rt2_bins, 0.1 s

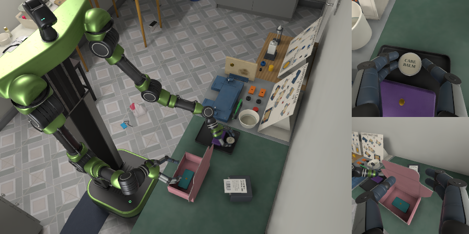R 599 -111 1129, 79 49 -37, 53 -85 0, 62, tips 0 -40 145, 12 39 147, -12 39 147. L 729 320 827, 69 19 -70, 14 -98 -13, 48, tips 0 32 146, 12 -32 147, -12 -32 147. Base. Camera 921 -590 2323, -31 51 -81, 90 43 -7

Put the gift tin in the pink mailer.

0 128 128 128 128 128 128 130 128 128 128 128 128 128 128 128 128 128 128 128 128 128 128 172 128 126 127 128 128 128 128 128 128 128 128 128
